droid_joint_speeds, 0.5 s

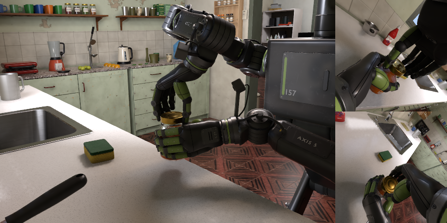R joints 116 16 -107 90 92 -112 138, 491 -126 137, -2 -2 -100, 29 -96 1, 53, tips 13 12 124, 22 80 125, 4 80 125, -12 74 122, -28 75 109. L joints 53 19 -71 109 -1 -45 140, 495 -145 97, 17 -96 -20, -98 -18 0, 49, tips 15 -9 124, 20 -73 125, 4 -75 125, -13 -79 121, -29 -81 109. Torso joints 387. Camera 915 408 333, -59 -77 -26, -79 61 -2

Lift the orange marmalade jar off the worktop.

[0.13, -0.39, -0.63, -0.80, 1.04, -0.09, 0.90, 0.61, -0.006, -0.038, 0.018, 0.000, 0.024, 0.008, -0.001, 0.012, 0.005, 0.000, 0.000, 0.000, 0.000, 0.000, 0.000, 0.01, 0.00, 0.00, 0.01, 0.01, -0.01, 0.00, 0.64, 0.000, 0.000, 0.000, 0.000, 0.000, 0.000, 0.000, 0.000, 0.000, 0.000, 0.000, 0.000, 0.001, 0.004, 0.000, -0.003]
